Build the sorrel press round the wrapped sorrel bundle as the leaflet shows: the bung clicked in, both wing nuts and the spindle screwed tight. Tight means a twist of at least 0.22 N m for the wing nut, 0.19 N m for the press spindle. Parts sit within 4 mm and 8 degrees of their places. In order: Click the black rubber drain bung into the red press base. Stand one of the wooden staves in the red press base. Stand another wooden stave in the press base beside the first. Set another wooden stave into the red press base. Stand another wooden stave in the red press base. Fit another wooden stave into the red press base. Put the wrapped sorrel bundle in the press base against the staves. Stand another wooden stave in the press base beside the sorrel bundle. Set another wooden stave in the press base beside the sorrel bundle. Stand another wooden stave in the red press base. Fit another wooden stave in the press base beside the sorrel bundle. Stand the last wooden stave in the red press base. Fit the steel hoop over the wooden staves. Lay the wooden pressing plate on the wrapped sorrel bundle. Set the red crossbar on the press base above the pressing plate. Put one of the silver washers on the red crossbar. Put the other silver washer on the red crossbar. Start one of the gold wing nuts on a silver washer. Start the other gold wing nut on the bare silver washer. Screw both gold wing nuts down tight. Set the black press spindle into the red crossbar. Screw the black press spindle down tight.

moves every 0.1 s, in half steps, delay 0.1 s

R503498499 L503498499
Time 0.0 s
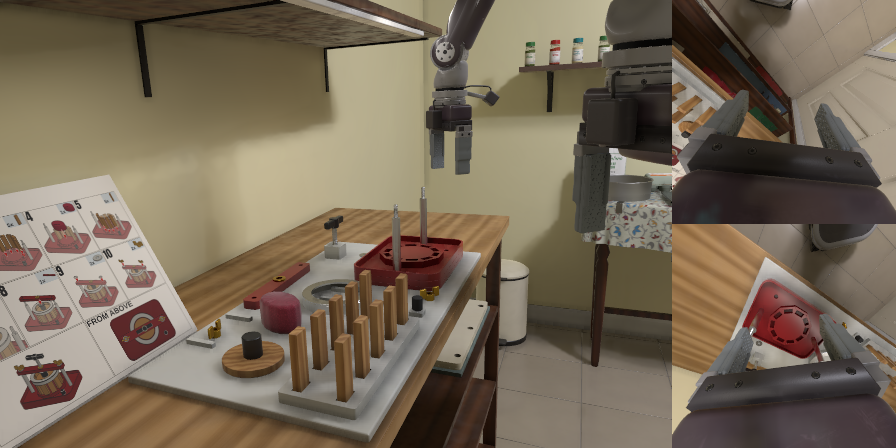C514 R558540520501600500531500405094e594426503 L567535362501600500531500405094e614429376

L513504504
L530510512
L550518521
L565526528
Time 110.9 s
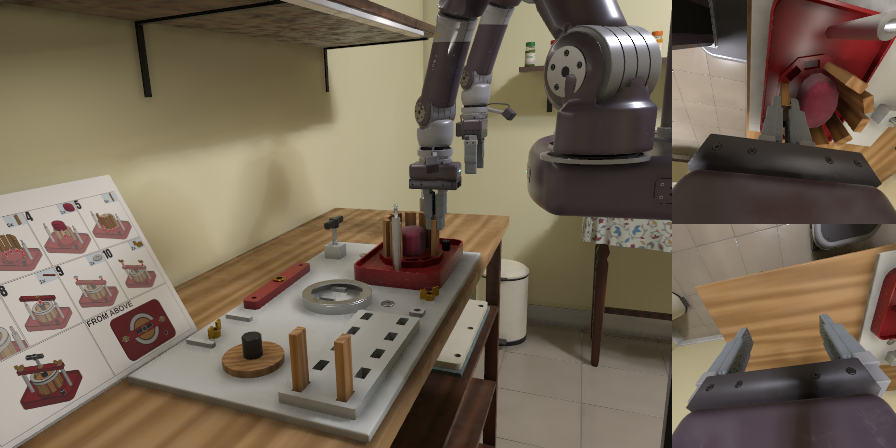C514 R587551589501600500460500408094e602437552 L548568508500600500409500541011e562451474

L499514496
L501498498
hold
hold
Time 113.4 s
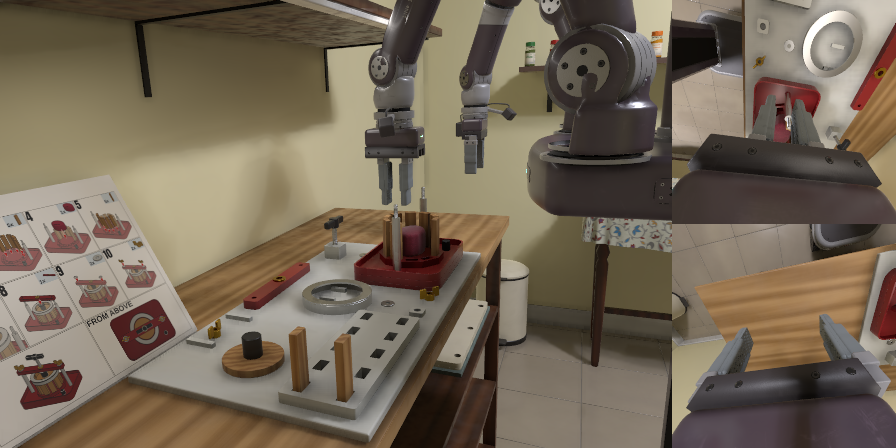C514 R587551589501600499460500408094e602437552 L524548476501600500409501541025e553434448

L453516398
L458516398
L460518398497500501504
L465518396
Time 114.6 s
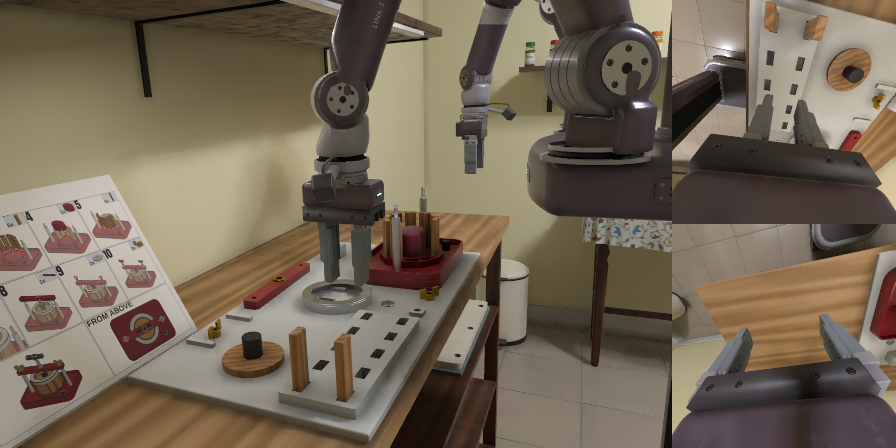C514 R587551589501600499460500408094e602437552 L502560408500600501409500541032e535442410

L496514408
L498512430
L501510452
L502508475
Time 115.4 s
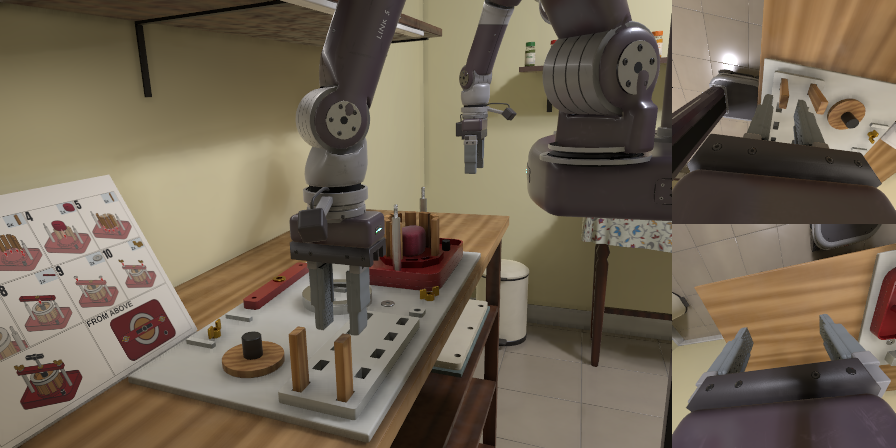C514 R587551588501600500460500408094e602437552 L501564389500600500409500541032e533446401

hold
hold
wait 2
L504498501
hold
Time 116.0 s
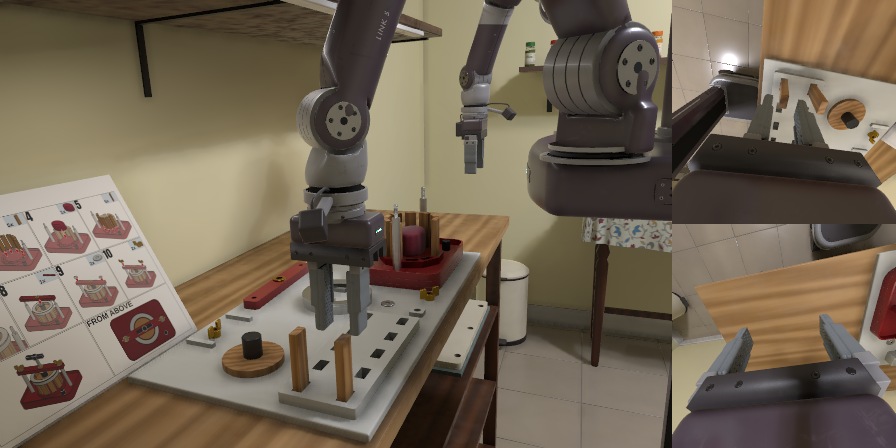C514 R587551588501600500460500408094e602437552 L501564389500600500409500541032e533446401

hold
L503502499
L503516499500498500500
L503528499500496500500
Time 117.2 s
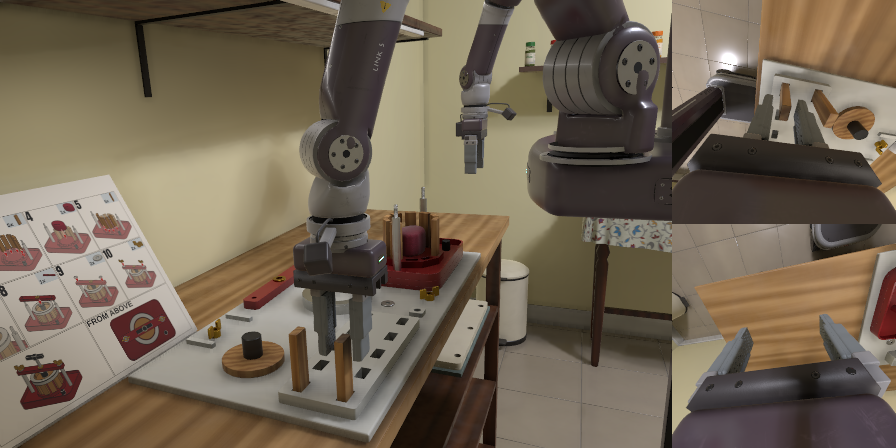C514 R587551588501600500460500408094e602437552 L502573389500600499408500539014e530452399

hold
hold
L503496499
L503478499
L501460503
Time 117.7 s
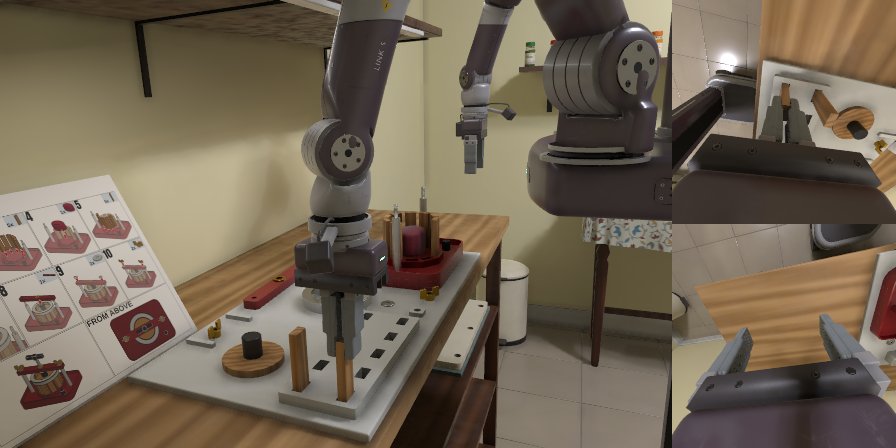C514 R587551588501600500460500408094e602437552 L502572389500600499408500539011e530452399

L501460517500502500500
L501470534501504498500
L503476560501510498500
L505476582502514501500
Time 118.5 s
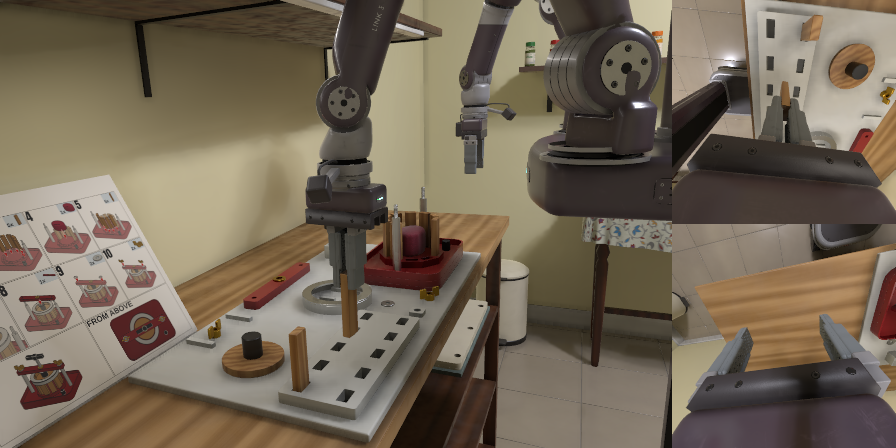C514 R587551589501600500460500408094e602437552 L505560415500600498414501551011e536441416

L532482601503516499500
L535482600504516499500
L537482598504516499500
L542482598503516499500
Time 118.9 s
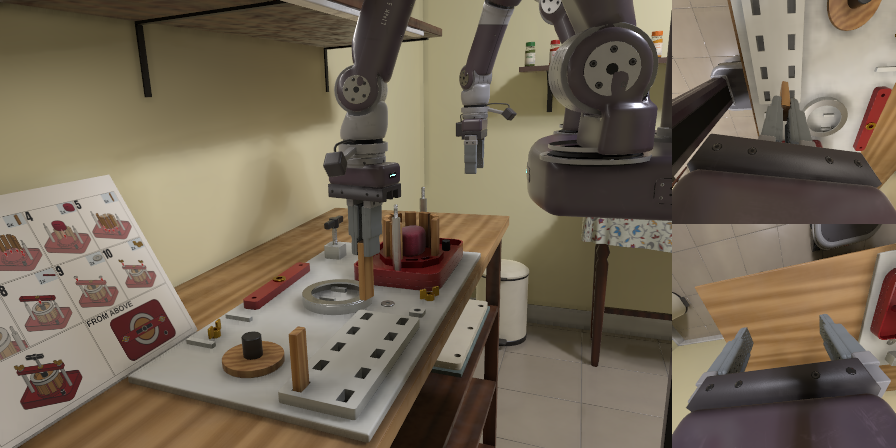C514 R587551589501600500460500408094e602437552 L511556437500600499421500561011e542437429

L542482596503516499500
L544482597503518499500
L547482595503518499500
L547482595503516499500
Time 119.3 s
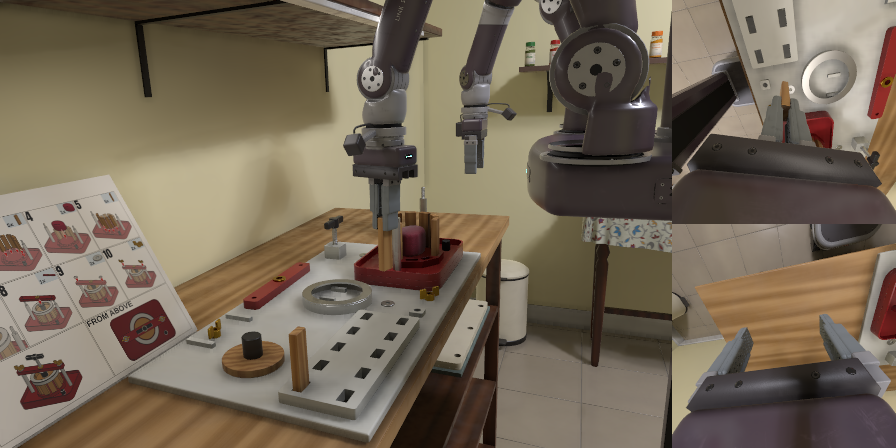C514 R587551589501600500460500408094e602437552 L520553458499600498430501571011e549435440

L549482594503516497500
L550484592503516497500
L550488592503516499500
L550496592503516499500
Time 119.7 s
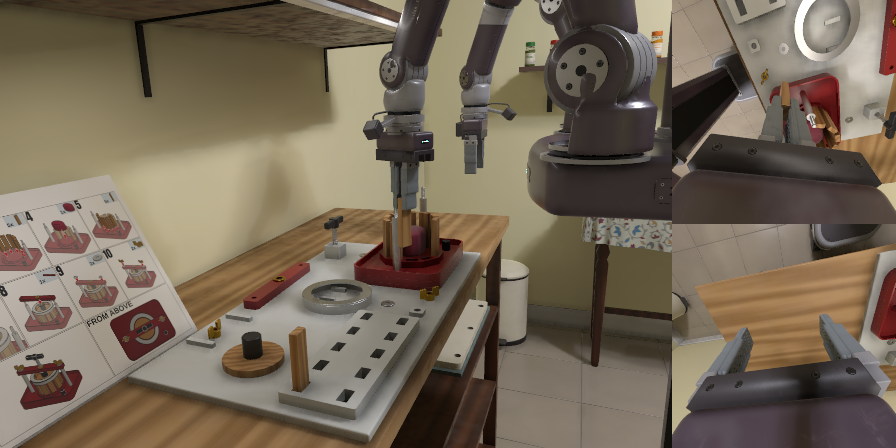C514 R587551589501600500460500408094e602437552 L531549478499600498439501579011e556434449

L549514588503516497500
L546532578503514497500
L536544562504510499500
L526548544504508499500
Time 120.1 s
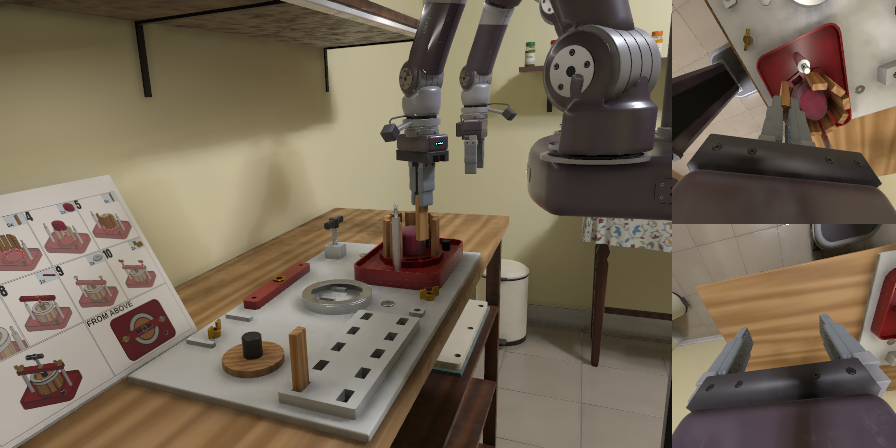C514 R587551589501600500460500408094e602437552 L540554497500600498448501585011e560438461

L514542521
L504534506
L503520499
hold
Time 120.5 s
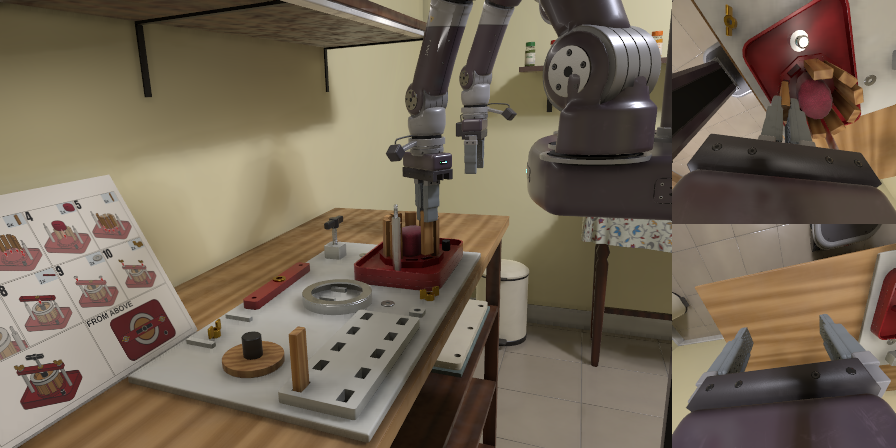C514 R587551589501600500460500408094e602437552 L543562501500600499450501587011e559445468

hold
hold
L501500498
hold
hold
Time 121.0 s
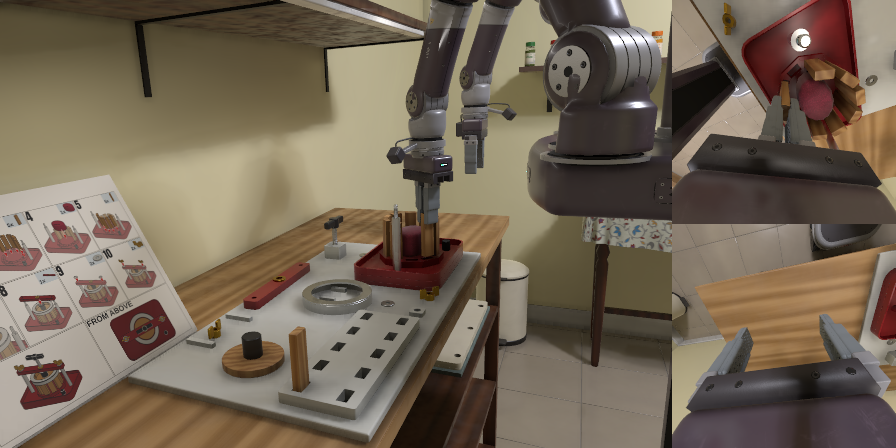C514 R587551589501600499460500408094e602437552 L543563501500600500450500587011e559446469

hold
hold
hold
L499498496
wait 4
L499500502497502501500
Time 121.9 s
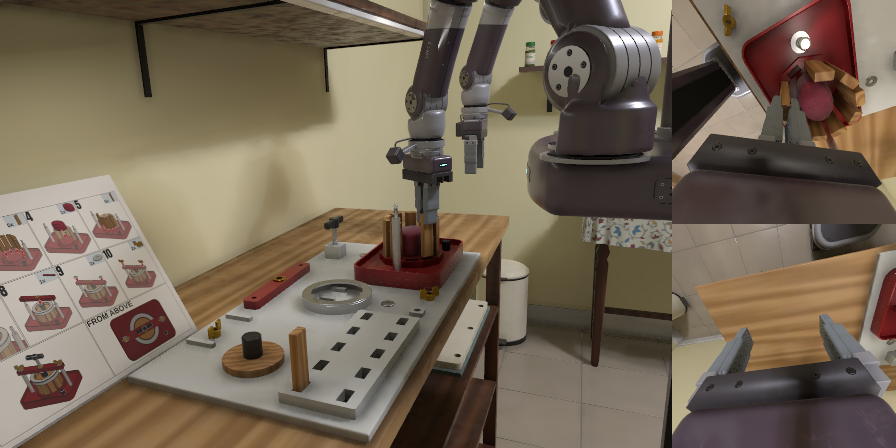C514 R587551589501600499460500408094e602437552 L543563501500600500450500587011e559446468

L499504504
L500508500500500500500
L501508496
L501508496
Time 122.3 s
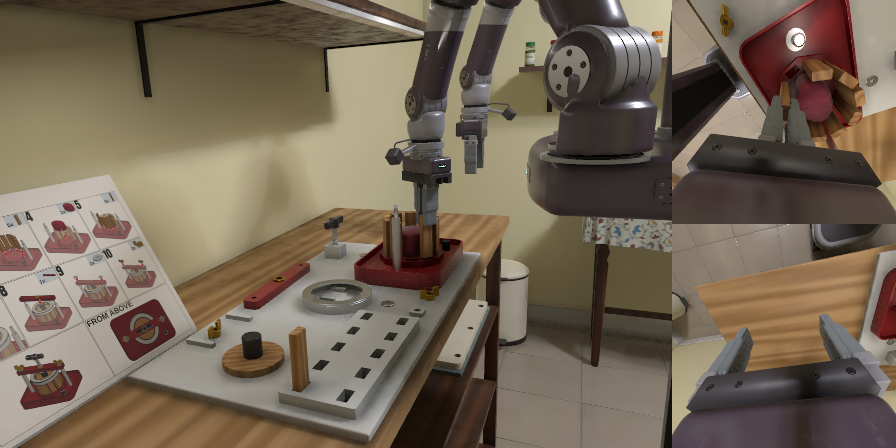C514 R587551589501600499460500408094e602437552 L543564502500600499450501587011e559447470

L501508496
L501512496
L499510497
L499508497
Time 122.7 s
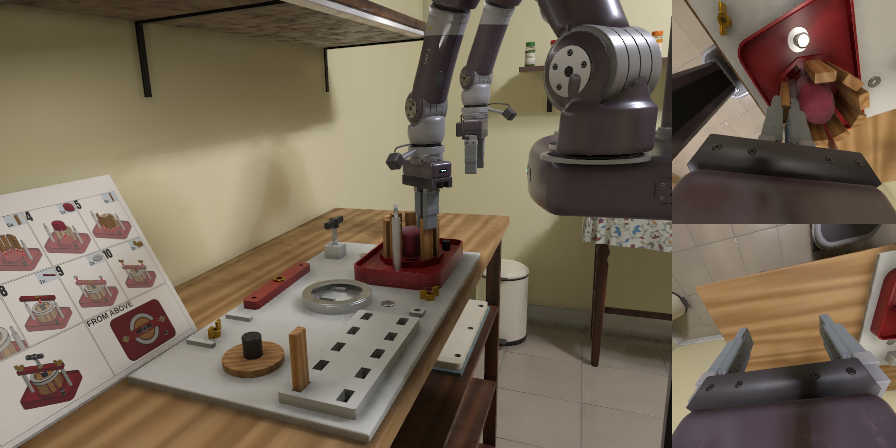C514 R587551589501600499460500408094e602437552 L543566502500600499450501587011e558449471

L499508496
L501508496
L499508496
L499512496
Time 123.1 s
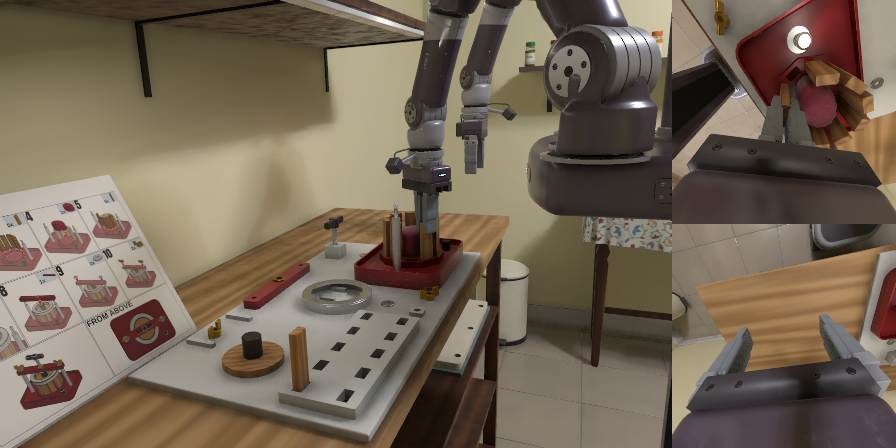C514 R587551589501600500460500408094e602437552 L543568502500600499450501587011e558450471

L499498497
hold
L499500497
hold
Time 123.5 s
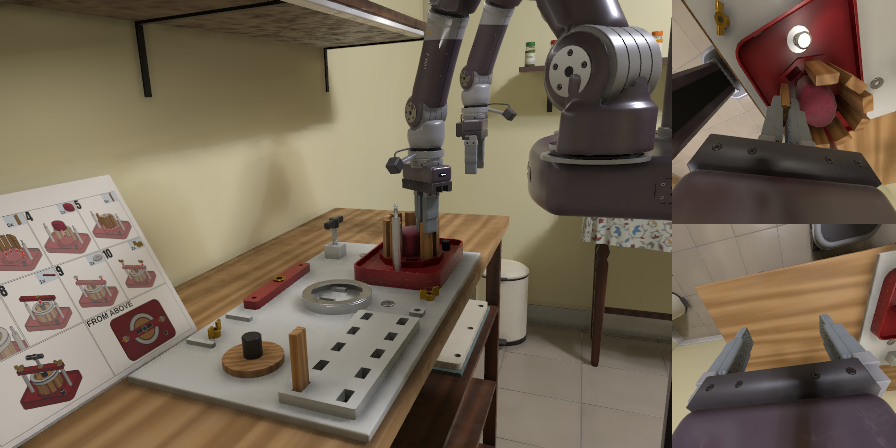C514 R587551589501600499460500408094e602437552 L543568502501600499450501587011e558450471

hold
hold
L501500496500500500511
hold
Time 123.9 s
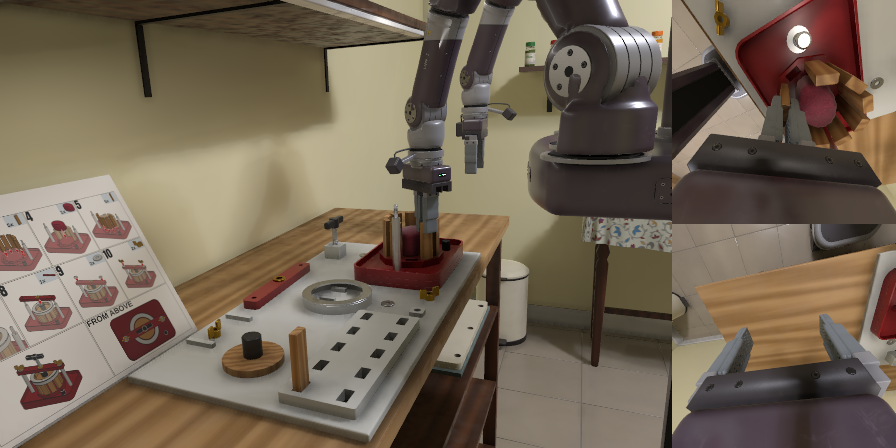C514 R587551589501600499460500408094e602437552 L543568502500600499450501587011e558450471

hold
L501482498
L501460496
L497448489
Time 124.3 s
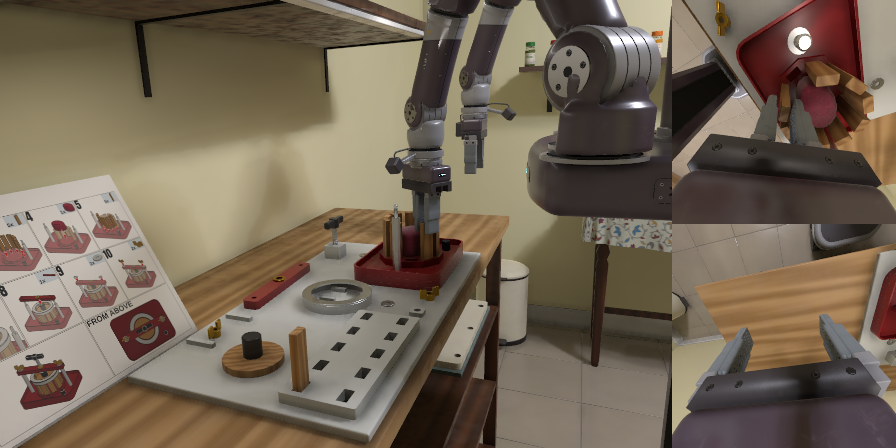C514 R587551589501600499460500408094e602437552 L543567502500600499450501587022e558449471

L490446478500496500500
L481444460500492500500
L471440440500490500500
L462450422500488500500
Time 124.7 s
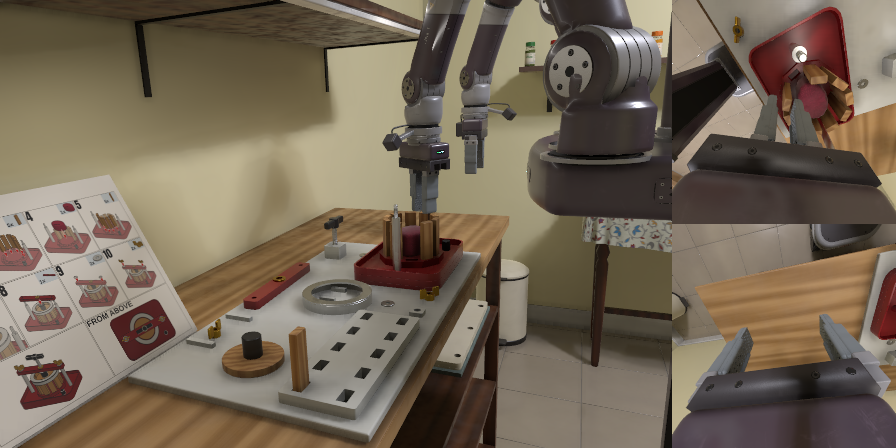C514 R587551589501600499460500408094e602437552 L540555497500600500448500585022e560440463

L456470410497486501503
L452490402497484501500
L450504402498484499500
L452514402497484501500
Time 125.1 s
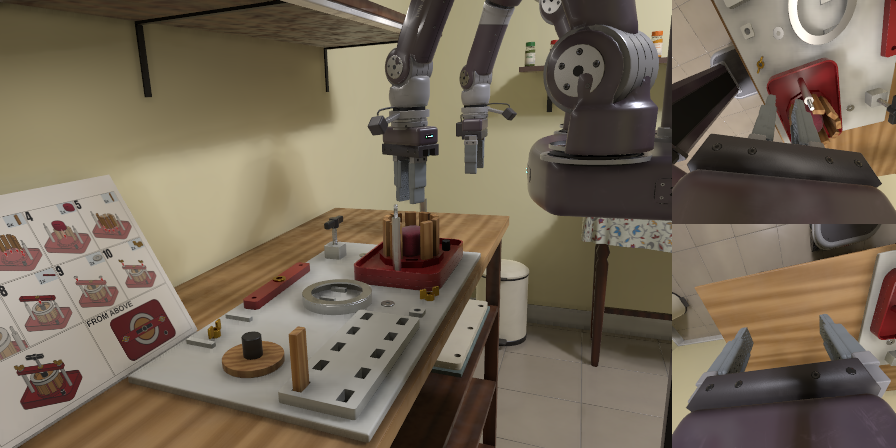C514 R587551589501600499460500408094e602437552 L531548479500600500439500580025e557433450

L453518400497484501504
L451518400499484502500
L451518398497482501500
L453518398497482501500
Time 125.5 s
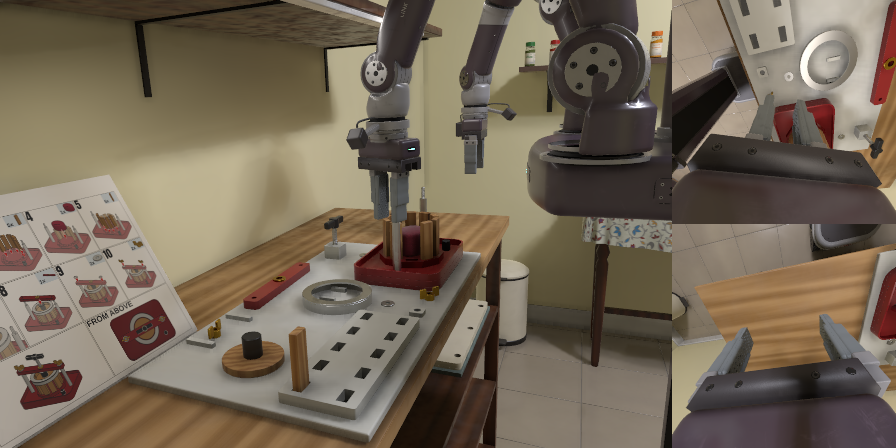C514 R587551589501600499460500408094e602437552 L520551459501600501430500572029e550434440

L453518400497484501503
L453518400497484503500
L453520400497484503500
L453520400497484501500
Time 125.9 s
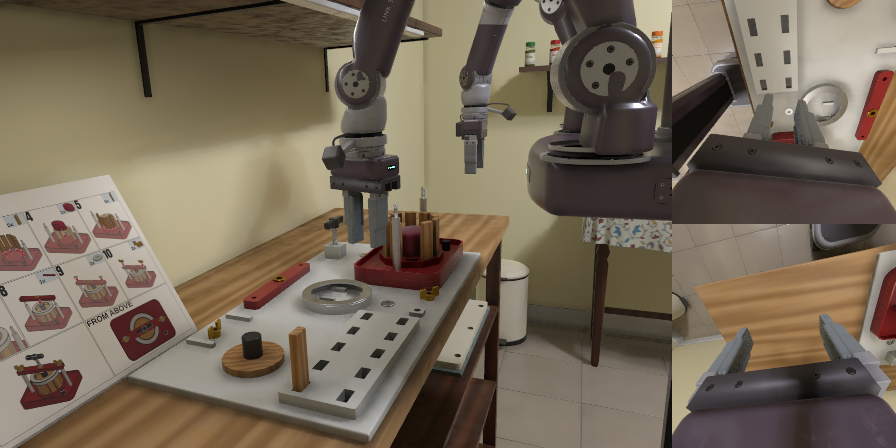C514 R587551589501600499460500408094e602437552 L510555438500600501422500562032e542437430

L453518400497484501500
L453518400497484501500
L453518400497484501500
L453518405497484501500
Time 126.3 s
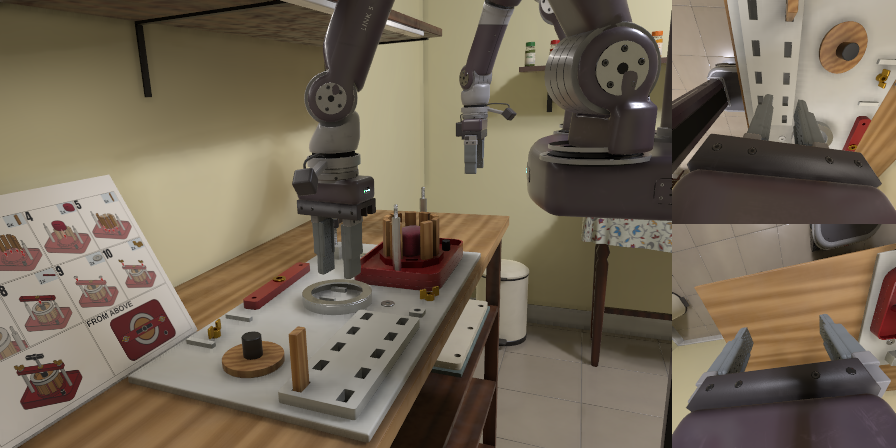C514 R587551589501600499460500408094e602437552 L499559417501600501415500552032e534442418

L456516410497484501500
L466514426497488501500
L478512446497492501500
L487508468
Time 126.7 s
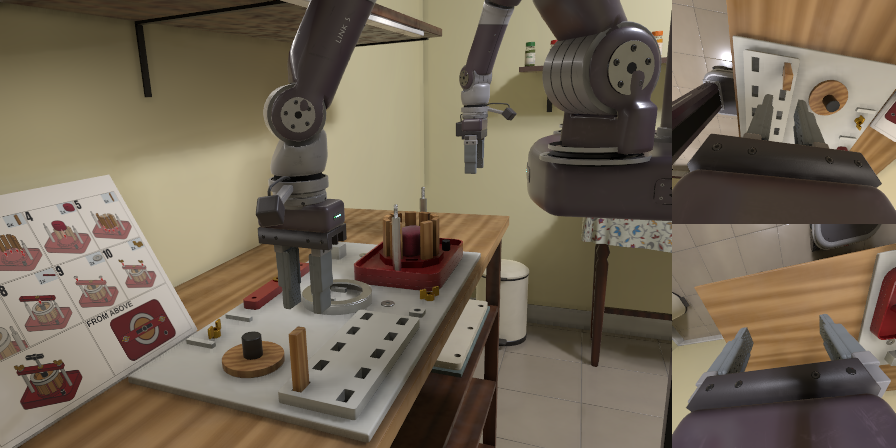C514 R587551588501600500460500408094e602437552 L490563399501600501410500543032e528449407

L494504485497498501500
hold
L501500498
hold
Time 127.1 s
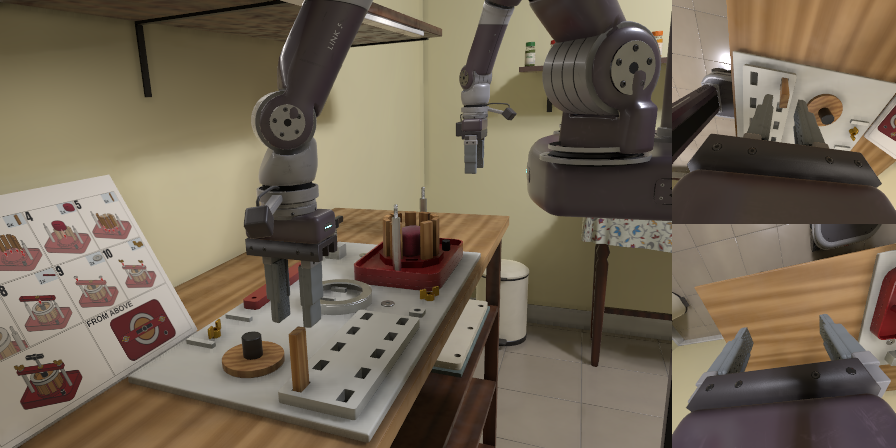C514 R587551588501600500460500408094e602437552 L488564395500600500409500541032e527451405

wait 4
L502498501
hold
hold
L502502501
L504514499502498501500
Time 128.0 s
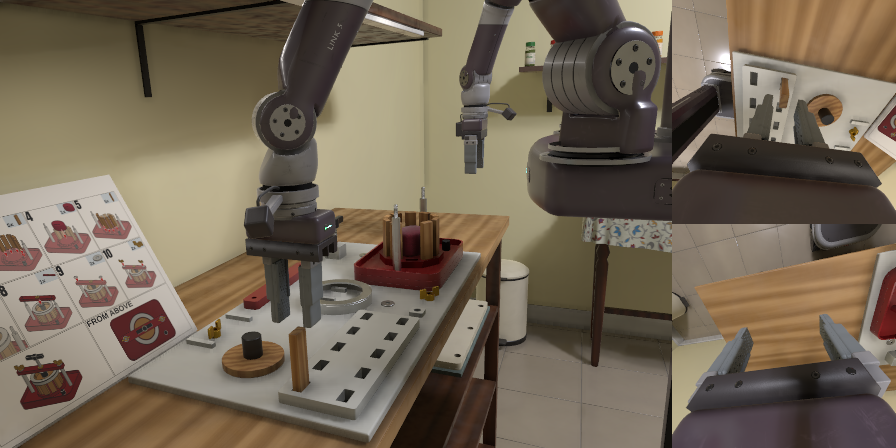C514 R587551588501600500460500408094e602437552 L488565395500600499409500541032e527451405

L504528499502496501500
L503534499
L500530500
L500518500
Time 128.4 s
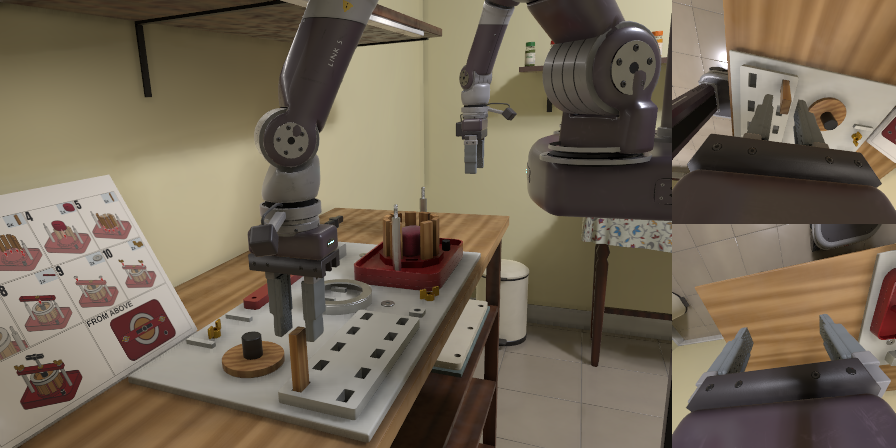C514 R587551588501600500460500408094e602437552 L488571395500600500408500539032e524455404

L503506499
L503500499
hold
L502498501500500500468
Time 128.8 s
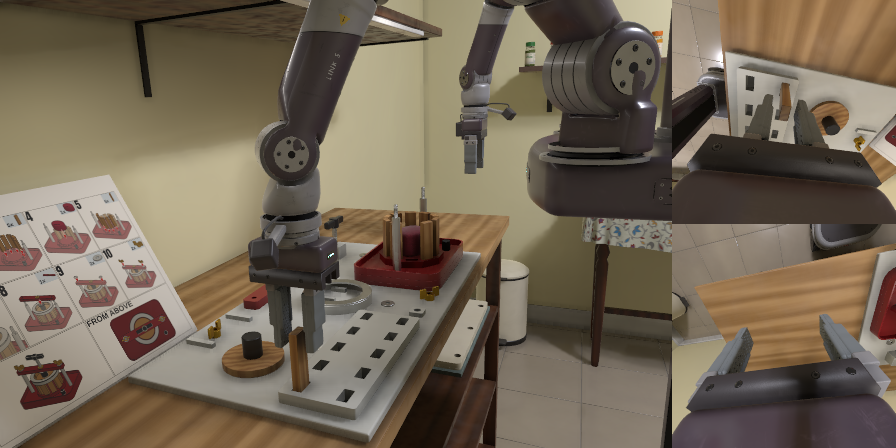C514 R587551588501600500460500408094e602437552 L488573395500600500408500539032e524456404

hold
hold
hold
L503496499
L503478499
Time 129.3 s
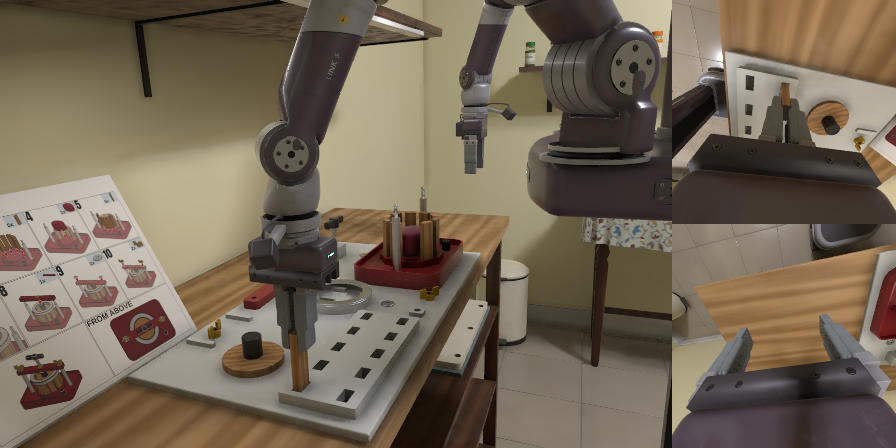C514 R587551588501600500460500408094e602437552 L488573395500600500408500539011e524456404

L504460501
L512458514500506500500
L522468530500512500500
L537476554500520500500
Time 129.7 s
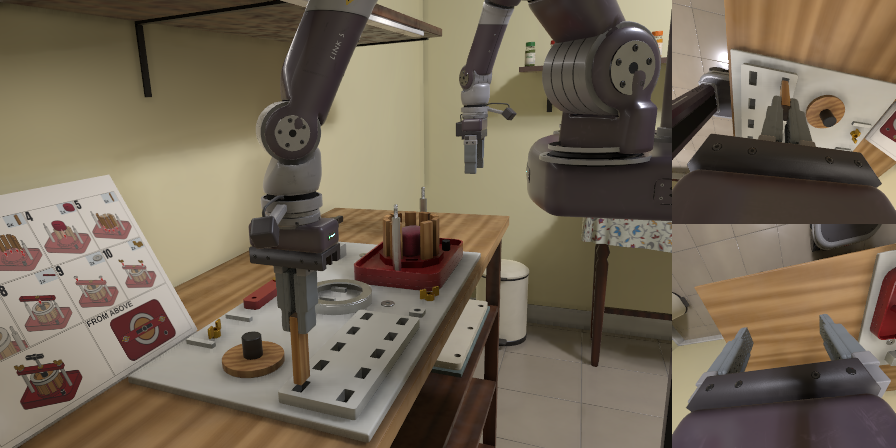C514 R587551588501600500460500408094e602437552 L489566396500600500409500541011e527451406

L550478573500528500500
L556478586500532500500
L559480591501534498500
L559482591501536498500
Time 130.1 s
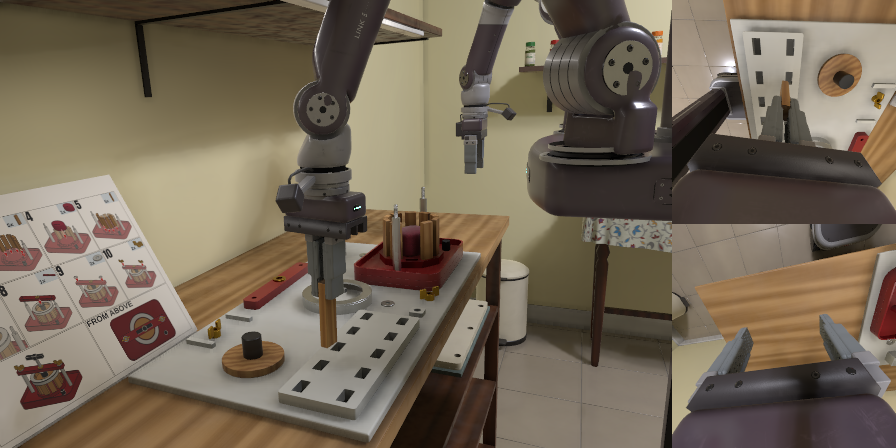C514 R587551589501600500460500408094e602437552 L500561414499600499420500560011e535442418

L559482591503536499500
L558482593503536499500
L557482595503534499500
L555482596503534497500
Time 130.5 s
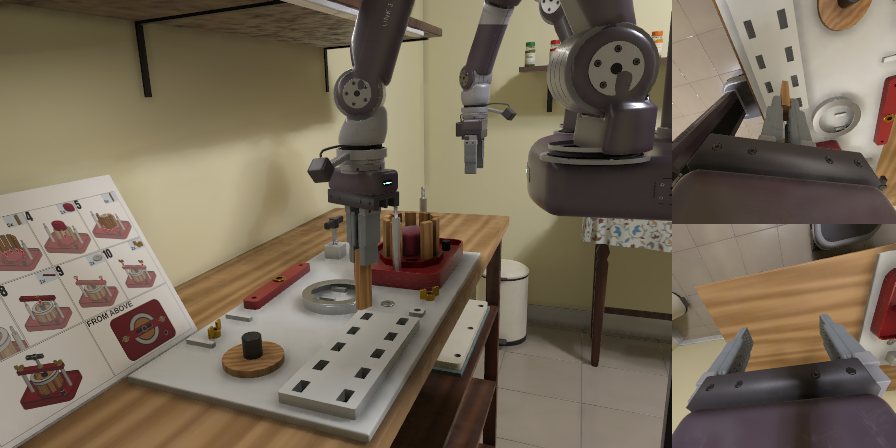C514 R587551589501600500460500408094e602437552 L511558431499600498437500577011e542437427

L553482595503536497500
L552482597503536499500
L550480598503534499500
L548482598503534497500
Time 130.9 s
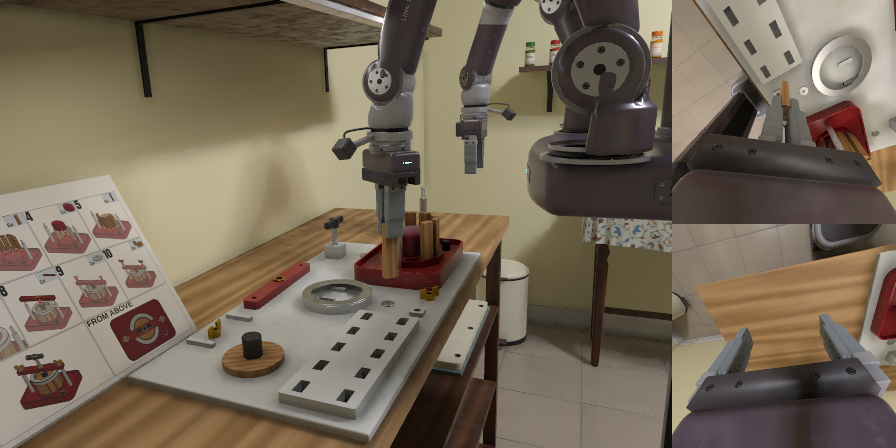C514 R587551589501600500460500408094e602437552 L522554452499600498459501591011e550434438

L543482598503536497500
L538482601503536497500
L533486604503534499500
L524502599503534499500
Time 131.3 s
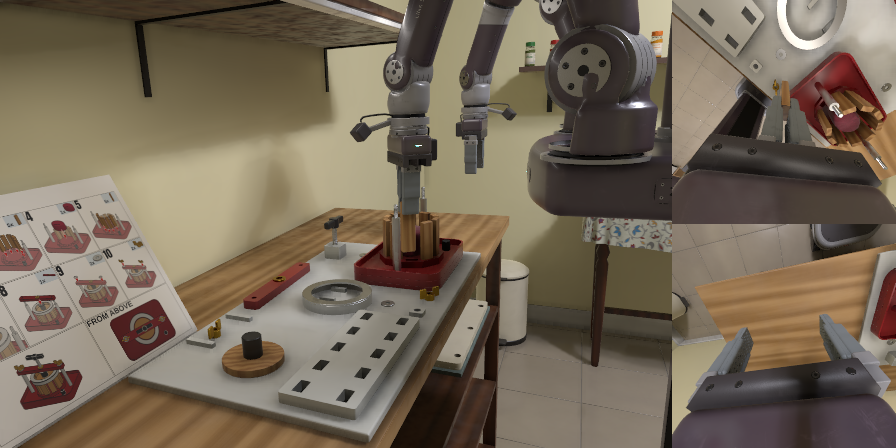C514 R587551589501600500460500408094e602437552 L531550473499600499484501599011e557433448

L516520592503530499500
L507540574503524499500
L502552551503518499500
L500548525
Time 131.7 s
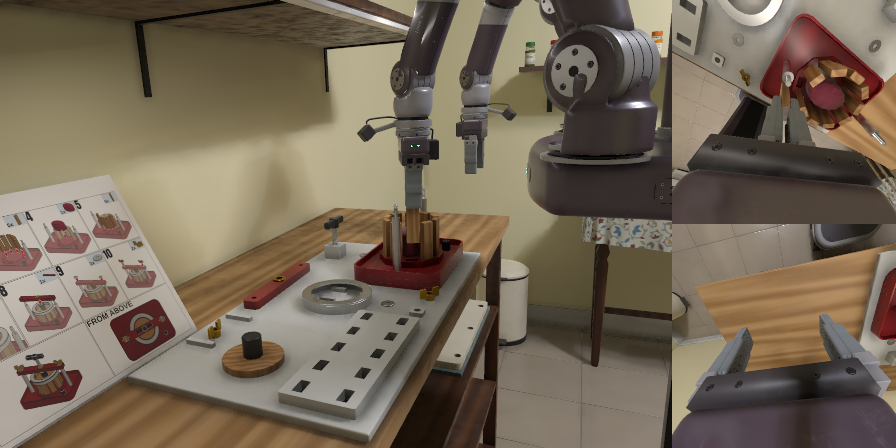C514 R587551589501600500460500408094e602437552 L535554493500600498506502600011e557439460

L499538508
L501522498
hold
L501500498
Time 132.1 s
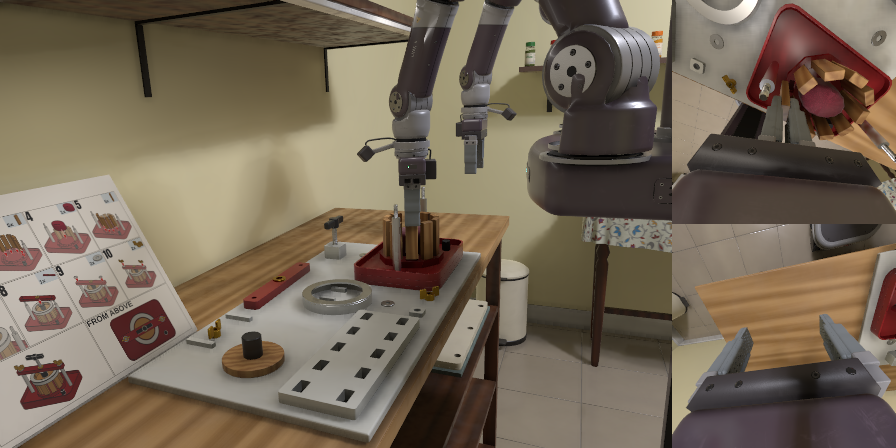C514 R587551589501600500460500408094e602437552 L535563496500600499510501599011e555446466

hold
hold
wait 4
L499498496
hold
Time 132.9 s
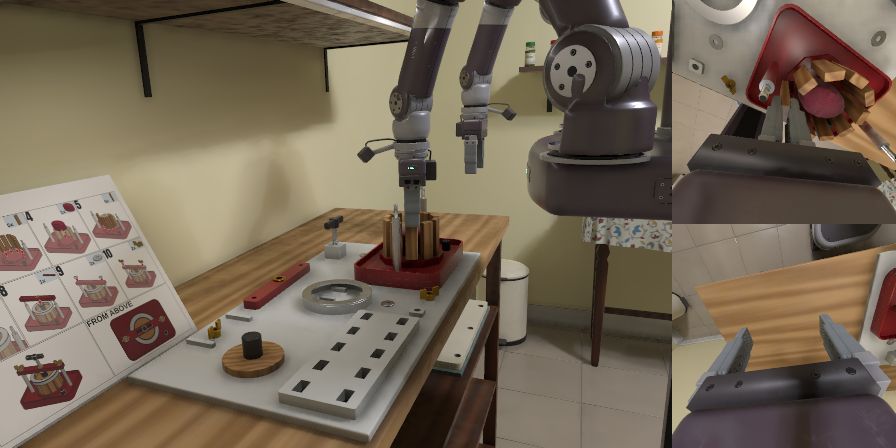C514 R587551589501600499460500408094e602437552 L535563496500600499510501599011e555446466

hold
hold
L502498501500502500500
L503500505
L502500507
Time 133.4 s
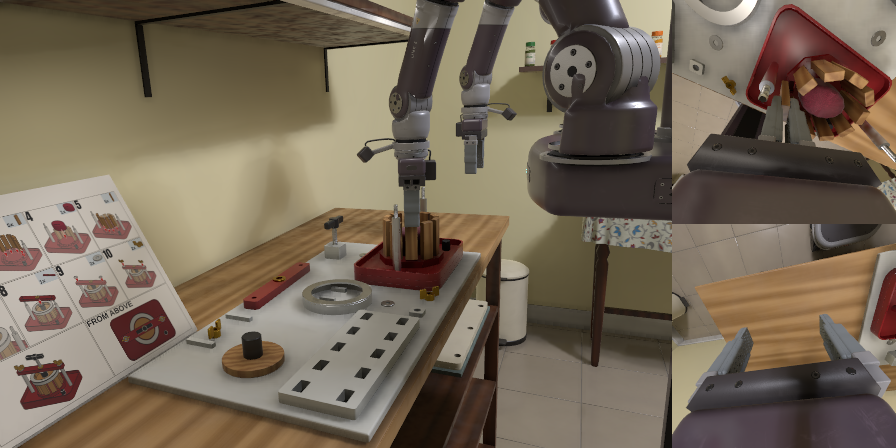C514 R587551589501600499460500408094e602437552 L535563497500600499511501599011e554446466

L502500507
L503500509
L503500509
L501502504
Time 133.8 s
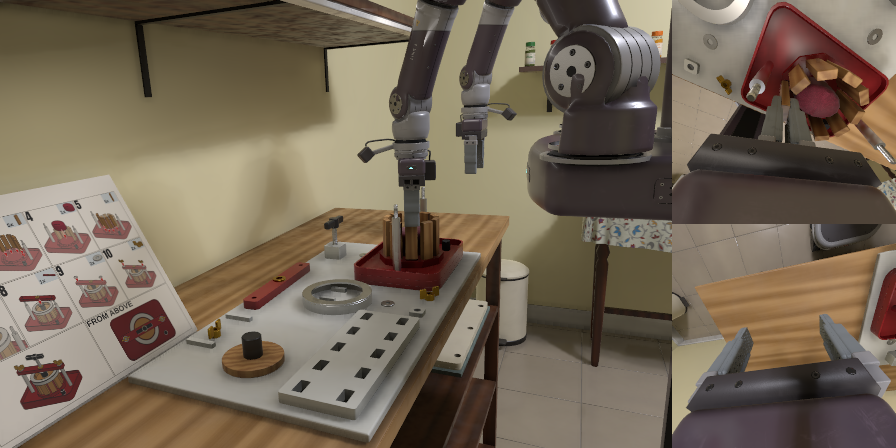C514 R587551589501600499460500408094e602437552 L535563499500600499511501599011e555447468

L500506500
L501508498
L501508496
L501508496
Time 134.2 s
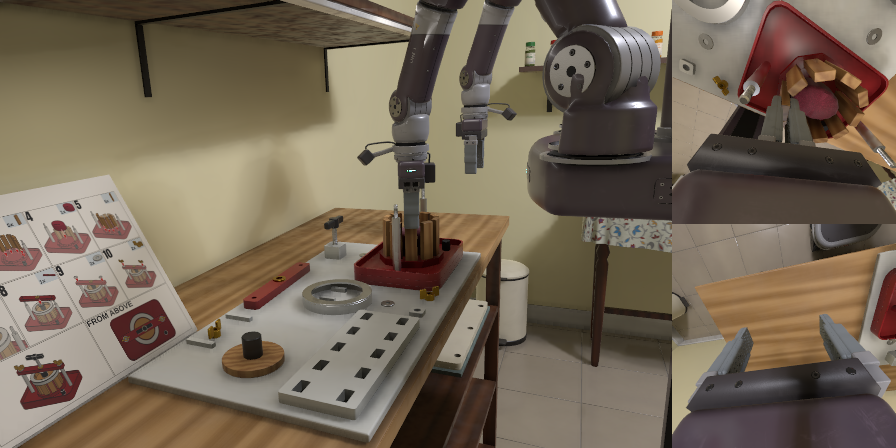C514 R587551589501600500460500408094e602437552 L535564500500600499511501599011e554448468

L501512496
L501516496
L499510496
L501508496
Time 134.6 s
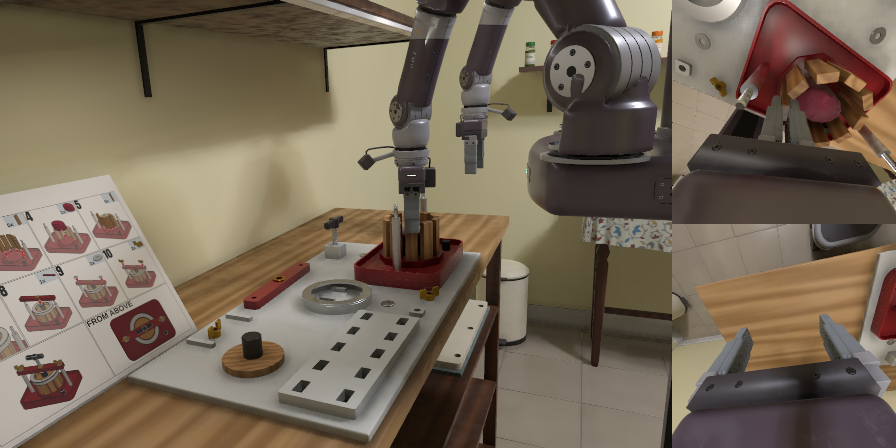C514 R587551589501600499460500408094e602437552 L535567500500600499511501599011e554450469

L501508496
L501508496
L501512496
L499500497500500500500
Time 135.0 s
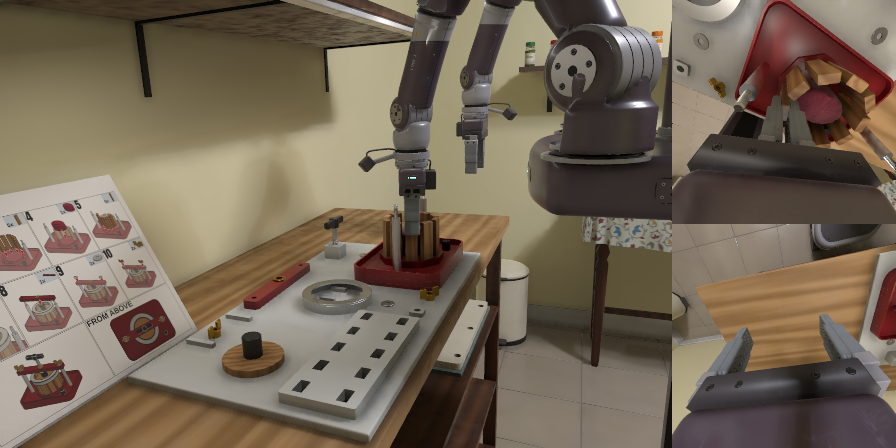C514 R587551589501600500460500408094e602437552 L535568500500600500511500599011e553450470

hold
hold
hold
hold
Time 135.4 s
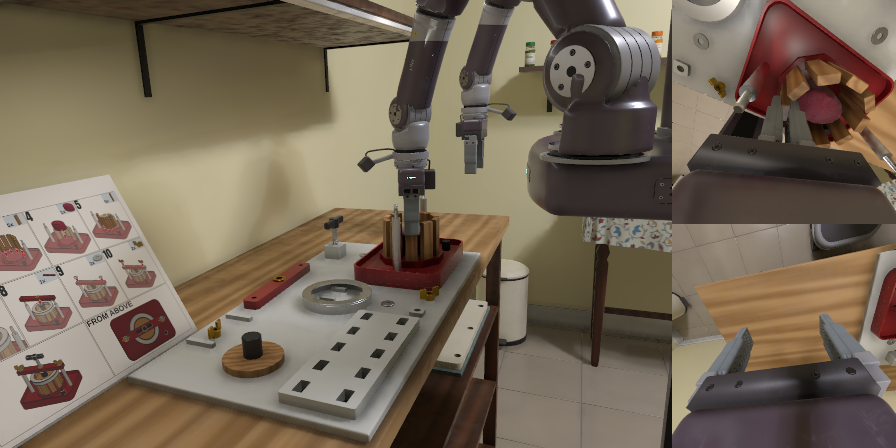C514 R587551589501600499460500408094e602437552 L535568500500600499511500599011e553450470

hold
L501500498500500500511
L501500496
hold
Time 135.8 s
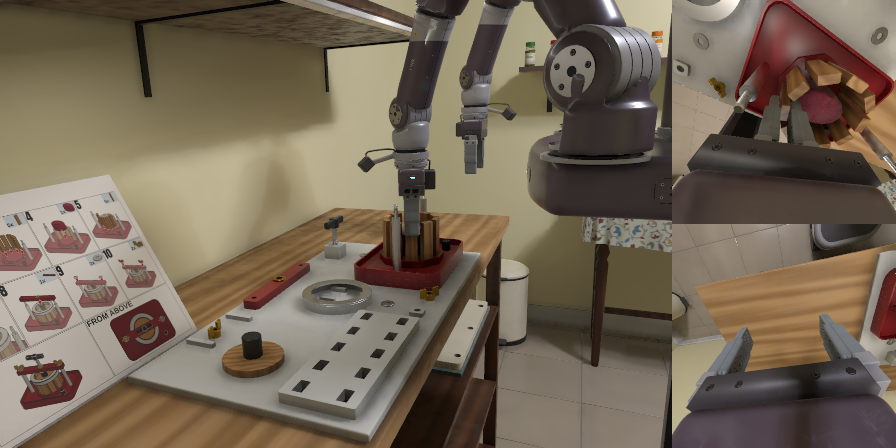C514 R587551589501600499460500408094e602437552 L535568500500600499511500599022e553450470

hold
L501496498
L501482498
L501460498
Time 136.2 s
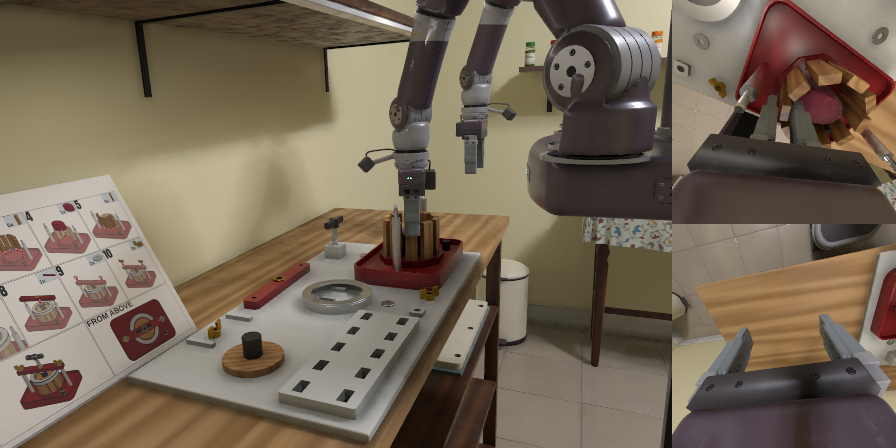C514 R587551589501600499460500408094e602437552 L535567500500600499511501599022e553450470

L504458489
L506470475500498500503
L504486451500496500500
L500498424498492499503
